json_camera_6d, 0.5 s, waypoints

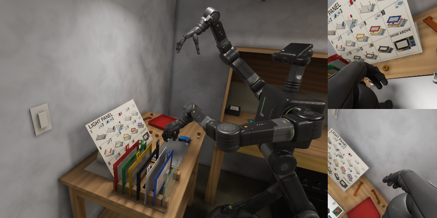R 142 -333 1066, -6 93 37, -99 -10 9, 96, tips 15 -12 123, 21 106 124, 4 106 125, -13 107 122, -28 104 102. L 39 178 1088, -9 91 41, 99 4 14, 30, tips 15 -24 124, 24 -70 126, 6 -69 126, -10 -40 66, -22 -39 60. Base. Camera 656, 6 -93 -37
{"right": {"position": [0.142, -0.333, 1.066], "rotation": [-0.121, 0.364, -0.924, -0.991, -0.101, 0.090], "gripper": 0.096, "thumb": [0.015, -0.012, 0.123], "index": [0.021, 0.106, 0.124], "middle": [0.004, 0.106, 0.125], "ring": [-0.013, 0.107, 0.122], "little": [-0.028, 0.104, 0.102]}, "left": {"position": [0.039, 0.178, 1.088], "rotation": [-0.114, -0.415, 0.903, 0.989, 0.039, 0.143], "gripper": 0.030, "thumb": [0.015, -0.024, 0.124], "index": [0.024, -0.070, 0.126], "middle": [0.006, -0.069, 0.126], "ring": [-0.010, -0.040, 0.066], "little": [-0.022, -0.039, 0.060]}, "base": [0.000, 0.000, 0.000]}

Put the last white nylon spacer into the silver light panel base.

{"right": {"position": [0.142, -0.333, 1.066], "rotation": [-0.121, 0.364, -0.924, -0.991, -0.101, 0.090], "gripper": 0.096, "thumb": [0.015, -0.012, 0.123], "index": [0.021, 0.106, 0.124], "middle": [0.004, 0.106, 0.125], "ring": [-0.013, 0.107, 0.122], "little": [-0.028, 0.104, 0.102]}, "left": {"position": [0.186, 0.156, 1.220], "rotation": [0.407, -0.329, 0.852, 0.911, 0.214, -0.353], "gripper": 0.031, "thumb": [0.015, -0.024, 0.124], "index": [0.024, -0.070, 0.126], "middle": [0.006, -0.069, 0.126], "ring": [-0.010, -0.040, 0.066], "little": [-0.021, -0.039, 0.059]}, "base": [0.000, 0.000, 0.000]}
